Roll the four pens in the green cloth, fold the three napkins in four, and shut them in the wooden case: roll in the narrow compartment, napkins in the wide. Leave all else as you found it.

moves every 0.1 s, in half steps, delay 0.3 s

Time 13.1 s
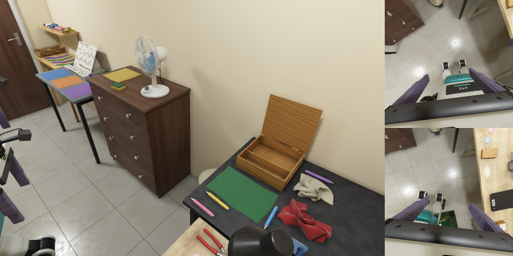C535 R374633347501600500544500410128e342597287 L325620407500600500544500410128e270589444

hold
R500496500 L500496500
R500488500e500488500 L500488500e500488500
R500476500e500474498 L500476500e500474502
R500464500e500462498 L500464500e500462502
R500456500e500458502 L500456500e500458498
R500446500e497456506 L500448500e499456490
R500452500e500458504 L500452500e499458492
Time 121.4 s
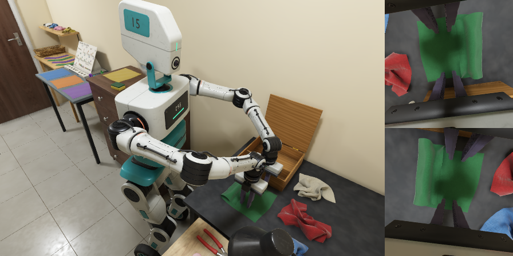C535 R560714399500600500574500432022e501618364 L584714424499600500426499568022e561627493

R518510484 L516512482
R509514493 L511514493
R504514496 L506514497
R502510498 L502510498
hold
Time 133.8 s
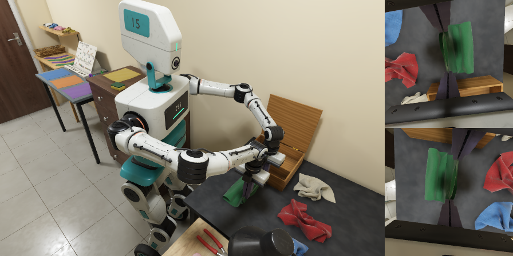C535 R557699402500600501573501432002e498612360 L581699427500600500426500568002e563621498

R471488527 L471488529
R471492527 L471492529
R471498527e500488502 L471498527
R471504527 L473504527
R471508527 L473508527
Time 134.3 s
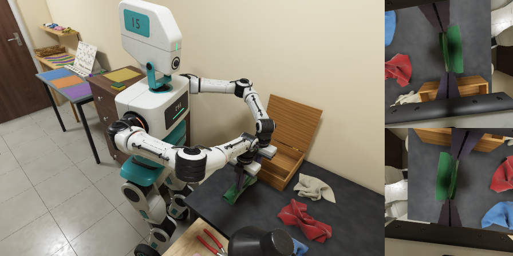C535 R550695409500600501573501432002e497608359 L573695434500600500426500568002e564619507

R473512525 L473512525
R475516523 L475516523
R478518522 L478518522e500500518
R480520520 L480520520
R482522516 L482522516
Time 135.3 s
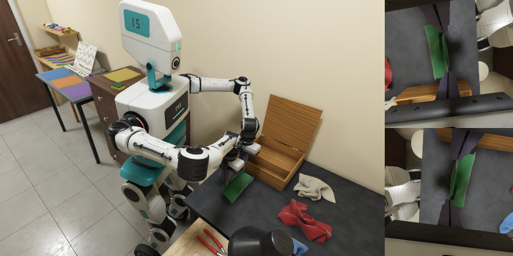C535 R537702421499600501573501432002e498610361 L561702446500600500427500568002e564621519

R493520505 L495520506
R496516504 L496516504
R498510502e505496509 L498510504
Re503492506
hold
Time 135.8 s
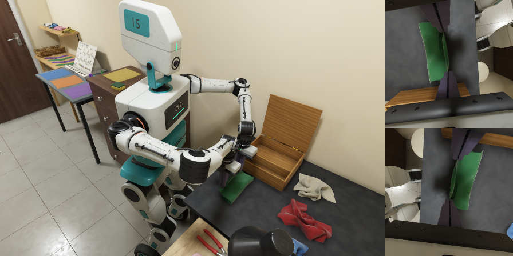C535 R535708423499600501573501432002e499613362 L559708447500600500427500568002e564624521

hold
hold
hold
R500510502498500500500 L500510502
R500520504 L501520506
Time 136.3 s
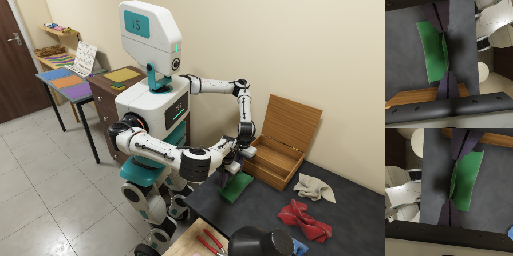C535 R535709423499600501573501432002e500613362 L558709448500600500427500568002e564625521

R500522504498500500500 L501524506e498506500
R500520502 L502522502e498504496
R500522502 L500520500
R500520500500500500505 L500520500500502498510
R500512500 L500512500500502498505
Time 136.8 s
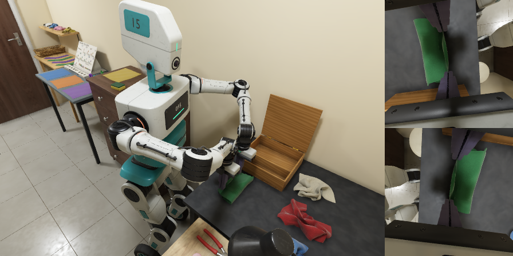C535 R535712424500600500573500432002e501614364 L558713449499600500427499568002e564626521

R498508500500500500508 L500506502500500500508
R496504502 L498504504
R498502504500500498506 L496502504500500500504
R495502506 L494502503
R493502505500500500505 L495502506500500500505
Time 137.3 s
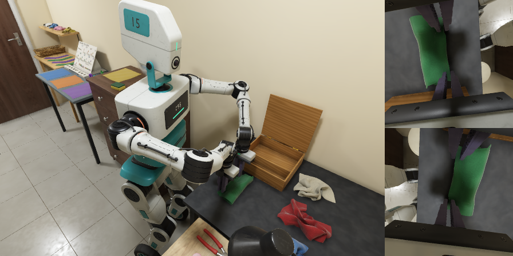C535 R534716424500600500573500432010e502616365 L559716449500600500427500568004e564628520

R493502507 L493502507
R493502509500500500504 L491502509500500500504
R489502511 L489504511
R487502511500500500505 L489504511500500500505
R489502511 L487502511
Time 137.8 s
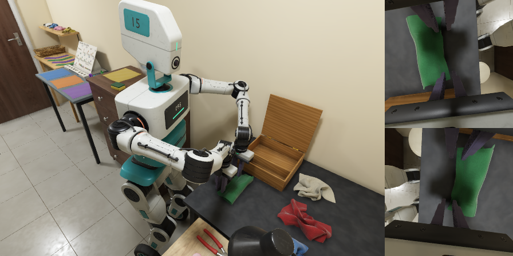C535 R533717425500600500573500432025e502617365 L557717450500600500427500568025e563628522

R489502513 L487500513
R486500515 L487500513
R484500514500500500504 L487500513500500500504
R487500513 L487500513
R489498509500500500503 L489500513500500500503
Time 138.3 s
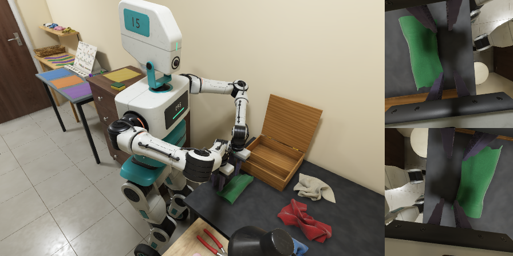C535 R529718428500600500573500432030e502617366 L553717453500600500427500568030e563628524

R493490507 L493490509
R495480506500500500503 L495480506500500502503
R496466504 L496466502
R496458502 L496458502
R498472500 L498470500
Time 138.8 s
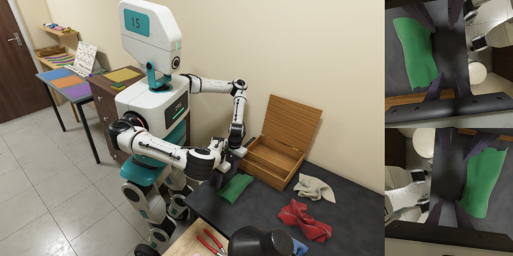C535 R527716431501600500573499432040e503617367 L550716456500600500427500568040e563628527

R500492500
hold
hold
R494496495500500500506 L500496498500492500500
R491492489502500498513 L503490494500484500504
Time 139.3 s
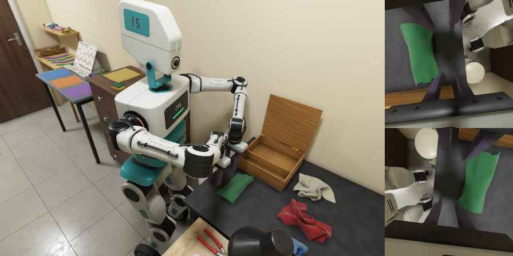C535 R526710432501600500573499432040e502613366 L550709457500600500427500568040e563625529

R490490483504500496500 L503486490500482500500e503488492
R488490483504500496521 L503484490500480500507
R488490481504500496500 L503484490500476500500
R488490481504500496510 L503484488500474500503
R488492477505500494500 L504488486500472500500
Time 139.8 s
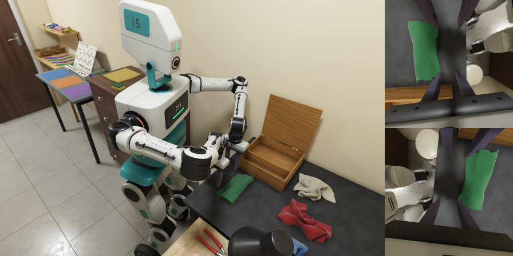C535 R524708429502600502573500432061e500612363 L550707455500600500420500560047e563624528

R489494475505500494505 L504492484500470500500
R491498473507500495500 L504496484500468500500
R493500471507500495506 L504500482500468500500
R495502469507500495500e462496464 L502502480502466500500
R498500468507500495507 L502500478502464500504
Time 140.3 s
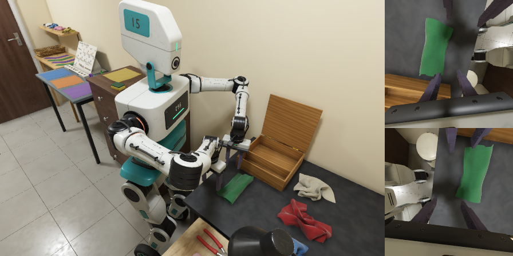C535 R521706423507600506573499432076e493611354 L551704452500600500407500536050e564623525

R498500464507500493500 L503500476500464500500
R498502462507500493506 L503502476498464500505
R500502460507500495500 L503500474500464498500
R502502460507500495506 L503500474500462498500
R505502458507500493500 L503500474500462500500e501498476
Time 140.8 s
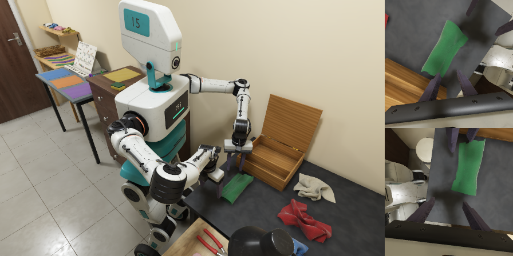C535 R520706413513598513573499432095e482611344 L552704446499600500400499504055e564624519

R504502460507500493506 L505500474500464500500
R506500460507500493500 L505500474500464500500
R506502460507502493506 L503500476498464500504
R506502464507500495500e459498485 L502502480500466500500
R505502468507500495505 L504502480500466500500
